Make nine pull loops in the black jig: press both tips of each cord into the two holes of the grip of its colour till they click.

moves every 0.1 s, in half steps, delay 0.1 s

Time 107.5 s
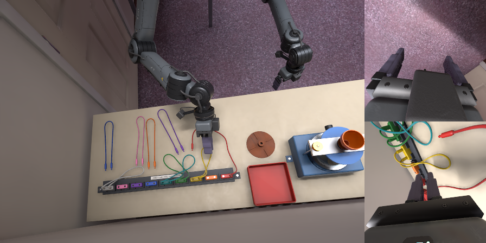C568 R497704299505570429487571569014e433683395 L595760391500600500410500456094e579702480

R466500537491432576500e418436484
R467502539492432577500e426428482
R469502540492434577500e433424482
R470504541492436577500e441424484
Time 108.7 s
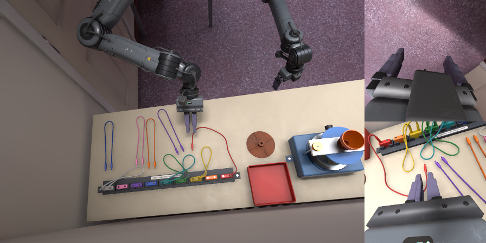C568 R485707316498564423400499502014e406651389 L595760391500600500410500456094e579702480

R500506488
R501512472
R499520457
R499528448
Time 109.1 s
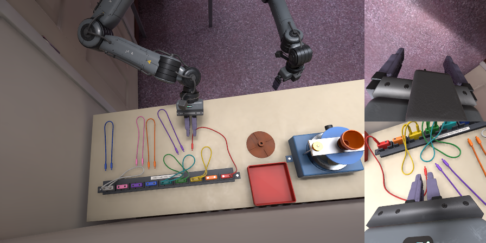C568 R485711309498564424400500502014e408652388 L595760391500600500410500456094e579702480

R499530457500498500500
R499528473
R499522489
R498512496
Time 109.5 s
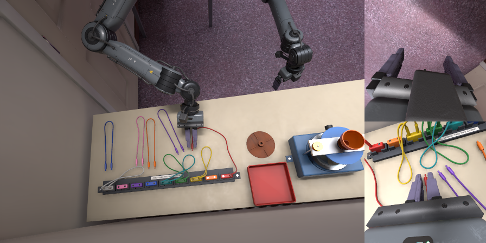C568 R485716304499565424400499501014e410654387 L595760391500600500410500456094e579702480

R500506500
hold
hold
R500504500500500500486
hold
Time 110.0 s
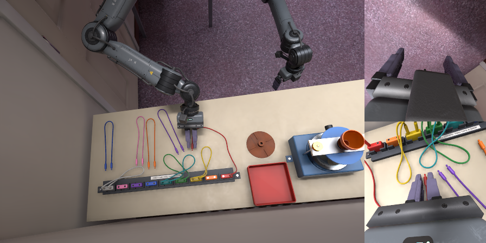C568 R485716304499564423400500501013e410653387 L595760391500600500410500456094e579702480

hold
hold
hold
hold
R499494498502506495500
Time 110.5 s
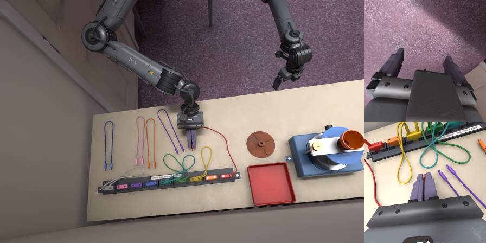C568 R485716304499564423400500501006e410653387 L595760391500600500410500456094e579702480

R503482496503514485500
R514464492503528464500
R523452487503544443500
R531454481506558428500
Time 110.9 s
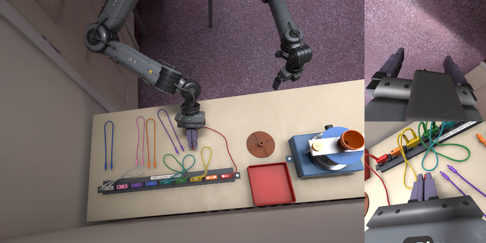C568 R488708301501566425409532527006e412658388 L595760391500600500410500456094e579702480

R535464476507568418500
R538478474508572416500
R540488473511572416500
R539492472512574418500
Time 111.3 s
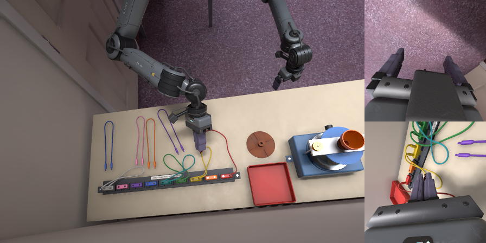C568 R496704296505570429461567563006e427675391 L595760391500600500410500456094e579702480

R537492473511576421500
R536492471511576421500
R536492471512578423500
R535494472515578423500
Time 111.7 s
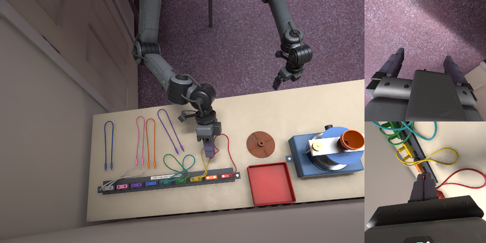C568 R504702290508573432543559569006e448687394 L595760391500600500410500456094e579702480

R535496472513578424500
R532504466512574431500
R525510463513566440500
R517516461509550454500
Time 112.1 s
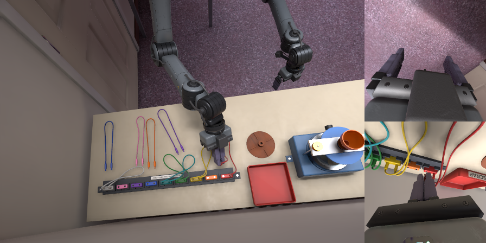C568 R511704282511576436595510528006e463689393 L595760391500600500410500456094e579702480

R511518462506532469500
R503516473503516485500
R501510486502506495500
R499506494500502500500
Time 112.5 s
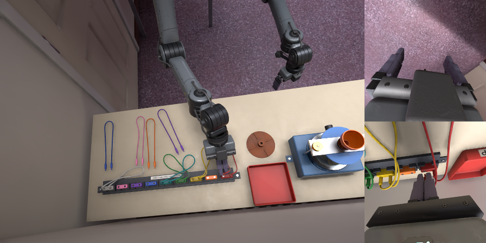C568 R512707277511577437599499517006e468688391 L595760391500600500410500456094e579702480

hold
hold
R500500500
R500504500
R500510500
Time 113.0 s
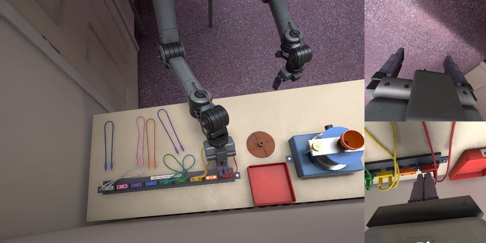C568 R512707277511576436599500517006e468687391 L595760391500600500410500456094e579702480

R500512500
R499516503
R499520503
R498524505
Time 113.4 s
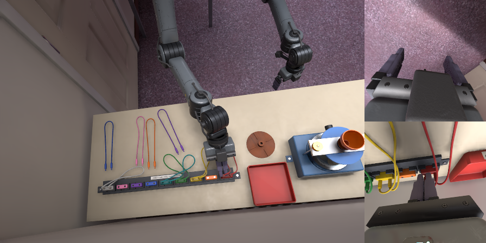C568 R512709277511576436599500517006e467688392 L595760391500600500410500456094e579702480

R499528507
R499528507
hold
hold
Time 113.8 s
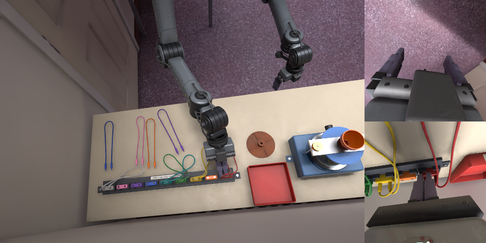C568 R512710277512575435599500517006e466688392 L595760390500600500410500456094e579702480

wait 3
R498514505
R499506503505500502510
R499506503505500502508
hold
hold
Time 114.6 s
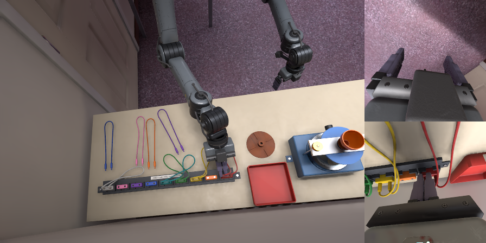C568 R512711277511576436599500517017e467688392 L595760391500600500410500456094e579702480

R501500502
R498494505498498501500
R495488512498494505500
R480482525497482515500
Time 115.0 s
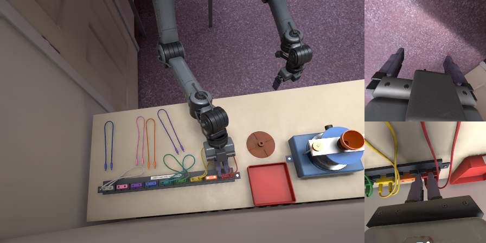C568 R512710278511576436598501518014e466689392 L595759391500600500410500456094e579702480

R463476532494468526500
R437480535489450543500
R420484533484434559500
R413488528485426568500
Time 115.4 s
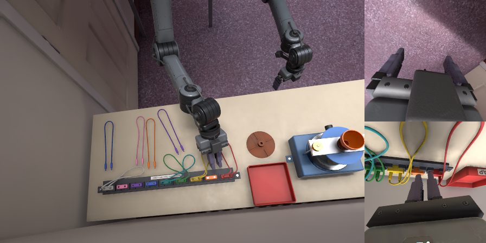C568 R499705286511574434580533550014e455691398 L595760391500600500410500456094e579702480

R414494522484424570500
R417498516484424570500
R419500515485426572500
R422500516486426574500
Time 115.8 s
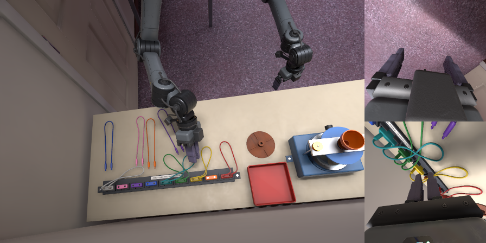C568 R483704289510572431523566572014e433685400 L595760391500600500410500456094e579702480

R426500516486426574500e381428508
R428500515486428574500e388418512
R431500515485430577500e396406514
R433502519485430577500e406396515
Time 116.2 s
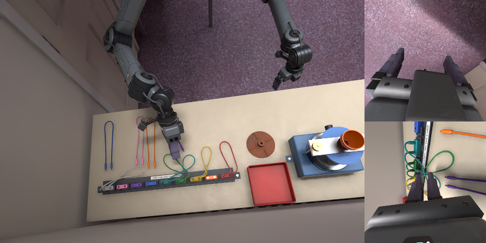C568 R465704293508569428438560550014e408667402 L595760391500600500410500456094e579702480

R435502520487430576500
R438508520488436573500
R441512521488442569500
R458512519491456553500
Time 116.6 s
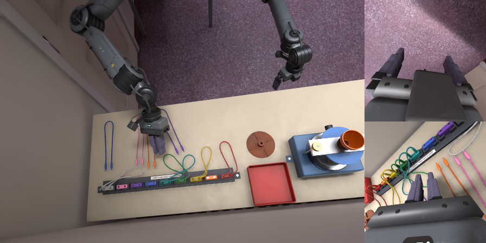C568 R452706297507566425403522511014e393641404 L595760391500600500410500456094e579702480

R473510513494470535500e485438497
R487506505498484517500e495472498
Re499490498
hold
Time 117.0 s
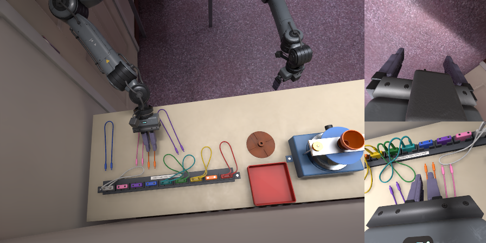C568 R447707299507565424400500490014e391633403 L595760391500600500410500456094e579702480

hold
R500506488
R499512473
R501520456
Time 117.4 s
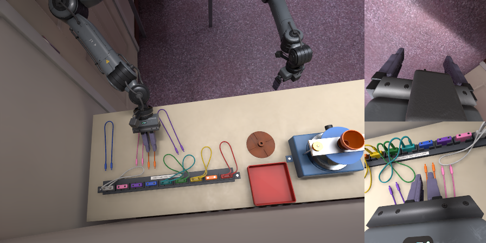C568 R447708298507565424400500491014e392636402 L595760391500600500410500456094e579702480

R506530449
R508530457
R504528475
R500522488
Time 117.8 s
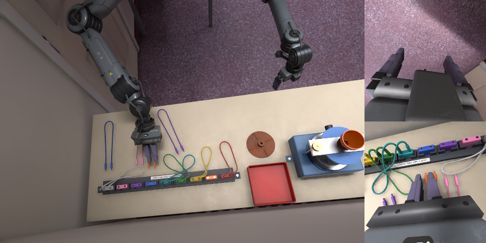C568 R448715288507565424400500491014e398651401 L595760391500600500410500456094e579702480

R498514496
hold
hold
hold
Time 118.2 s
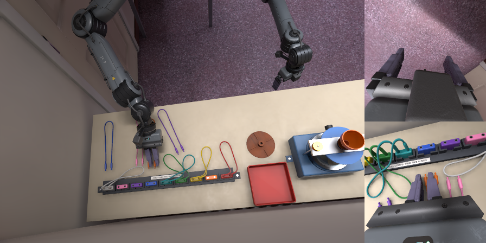C568 R448716287507564424400500491014e399652401 L595760391500600500410500456094e579702480

R498504501500500500486
hold
hold
hold
hold
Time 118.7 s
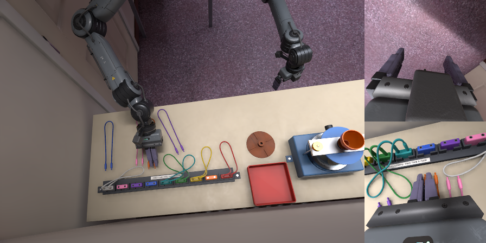C568 R448716287507564424400500491007e399652401 L595760391500600500410500456094e579702480

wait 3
R503496501502504495500
R504484500502512487500
R518466499505526472500
R533456498509540454500
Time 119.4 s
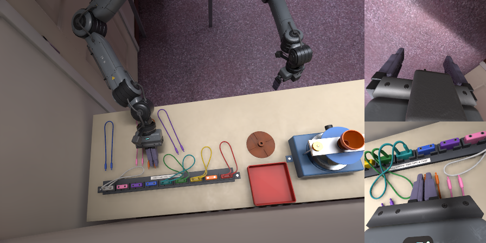C568 R450713287507565424401512501007e399653401 L595760391500600500410500456094e579702480

R548456496511552437500
R560464497513562429500e557580496
R568476499514568426500e578592491
R571486497513570424500e591590491
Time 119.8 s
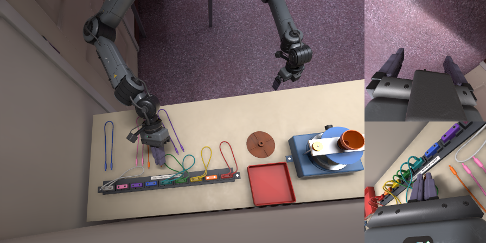C568 R460705287508568427423551538007e411669400 L595760391500600500410500456094e579702480

R571490497514570426500e603584491
R571494497514570426500e611574494
R571494495515572428500e615564498
R571496495513574429500e615552501
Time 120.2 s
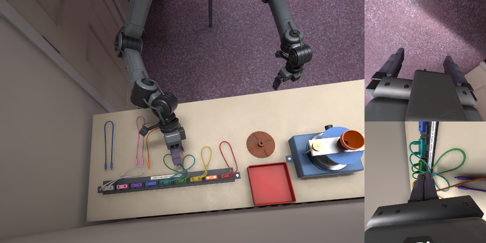C568 R478703286509571430500570572007e435686398 L595760391500600500410500456094e579702480

R571496497514574430500e607540503
R570496498514574430500
R568496495515574432500
R565500489513574433500
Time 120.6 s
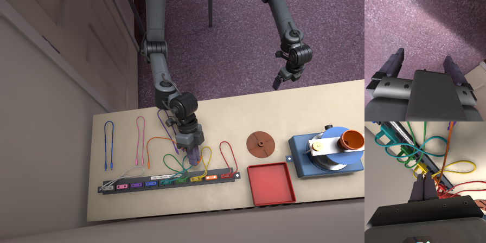C568 R494702285510574434570542558007e457692399 L595760391500600500410500456094e579702480

R557508480513568440500
R546514472510558449500
R530516467507544464500
R514518467504528477500
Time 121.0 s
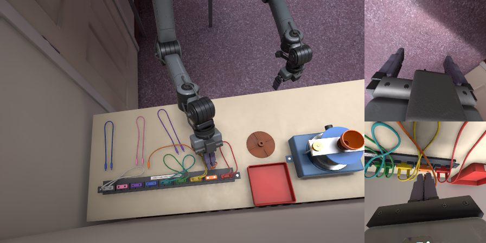C568 R503704281510576436597508524007e467690395 L595760391500600500410500456094e579702480

R503516476503514489500
R500510488502504495500
R500504496
hold
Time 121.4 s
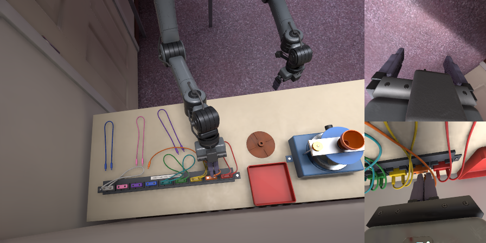C568 R505707276510577436599499515007e469689393 L595760391500600500410500456094e579702480

hold
hold
R500502500
R500506500
R498510501
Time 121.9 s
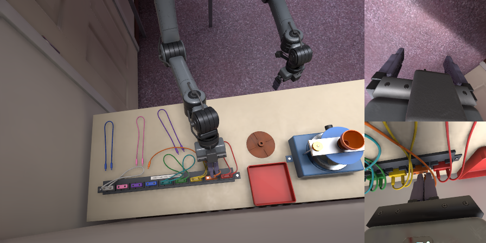C568 R505708276510576436599499515007e469689393 L595760391500600500410500456094e579702480

R498512501
R498514501
R499520503
R498526505
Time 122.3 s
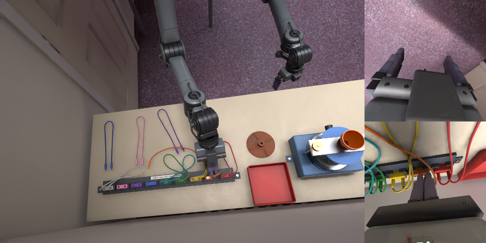C568 R504709276511576436599499515007e468690394 L595760391500600500410500456094e579702480

R498528505
R498524505
R498522508
hold
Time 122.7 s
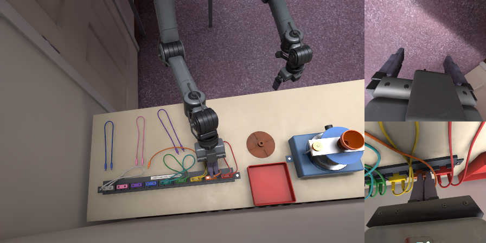C568 R504711276511575435599499515007e468690395 L595760390500600500410500456094e579702480

hold
R498514505
R499508503505500502510
R499506503505500502507
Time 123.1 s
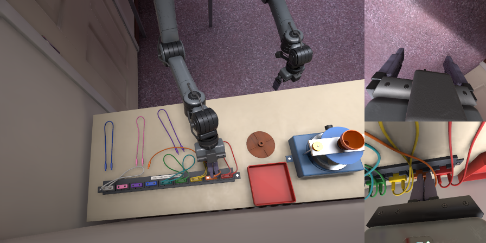C568 R504710276511576435599499516007e468690395 L595760391500600500410500456094e579702480

hold
hold
R500498500
R498492505499498503500
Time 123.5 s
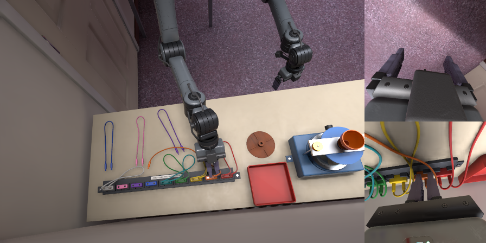C568 R504711277510577436599500516014e468690394 L595760391500600500410500456094e579702480

R494486515498494505500
R477482529496482518500
R457476538492466534500
R433478539489448554500
